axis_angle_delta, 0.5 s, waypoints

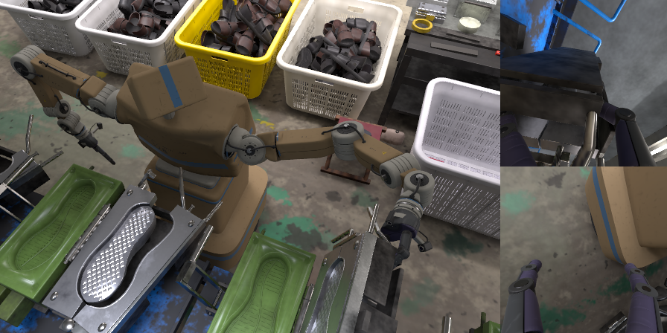R 81 -436 363, -12 29 -95, 35 91 24, 126, tips 0 -74 146, 0 74 147. L 433 700 945, 98 -18 -1, 10 50 86, 92, tips 0 5 142, 0 -103 128. Camera 816 570 1694, -56 -23 -80, -39 92 0

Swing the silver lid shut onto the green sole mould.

right position: 0.0 -0.1 -0.1; rotation: 1.00 0.03 0.05 0.1
left position: 0.5 -7.2 4.6; rotation: 0.99 -0.10 0.00 32.1; gripper: 9.4; thumb: 0.0 0.4 0.7; index: 0.0 0.2 0.3
